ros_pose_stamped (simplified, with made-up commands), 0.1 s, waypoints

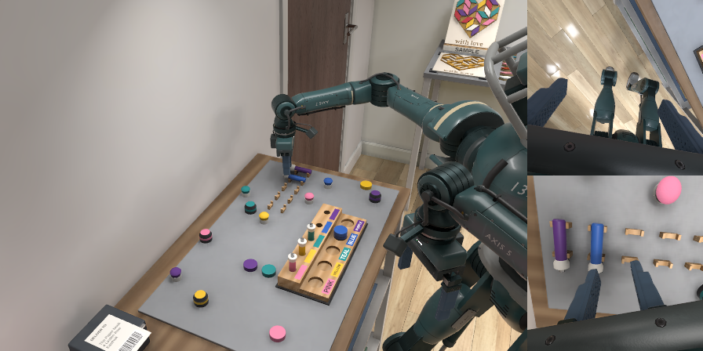R 377 -572 79, -5 2 -100, 39 92 0, 38. L 376 153 287, 0 0 -100, 0 -100 0, 110. Base. Camera 780 639 913, -22 -80 -56, -96 28 -3
right_pose: {position: {x: 0.3765, y: -0.5718, z: 0.0793}, orientation: {x: -0.201, y: -0.979, z: -0.005, w: 0.029}}
right_gripper: {position: 0.0375}
left_pose: {position: {x: 0.3761, y: 0.1532, z: 0.2868}, orientation: {x: 1.000, y: 0.000, z: 0.000, w: 0.000}}
left_gripper: {position: 0.1100}
base: {forward: 0.0000, left: 0.0000, turn_left: 0.000}

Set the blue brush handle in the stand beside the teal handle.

right_pose: {position: {x: 0.3709, y: -0.6034, z: 0.0721}, orientation: {x: -0.333, y: -0.933, z: -0.045, w: 0.130}}
left_pose: {position: {x: 0.3757, y: 0.1527, z: 0.2867}, orientation: {x: 1.000, y: 0.000, z: 0.000, w: 0.001}}
base: {forward: 0.0004, left: 0.0002, turn_left: -0.001}
